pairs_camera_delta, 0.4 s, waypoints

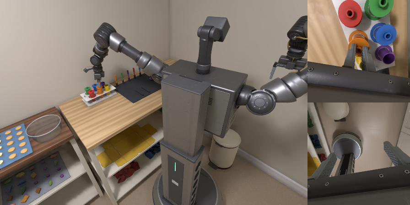R 716 -128 911, 7 81 59, 77 33 -54, 110. L -426 -134 1294, -11 82 56, -20 -57 80, 15. Base. Camera 754, -7 -81 -59

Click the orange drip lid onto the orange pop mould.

R: position x=+0 y=+0 z=+0 | L: position x=-6 y=+4 z=+2 rotation rx=+0.0 ry=-0.1 rz=+0.1 grip=-6 | base forward=+0 left=+0 turn_left=+0.0
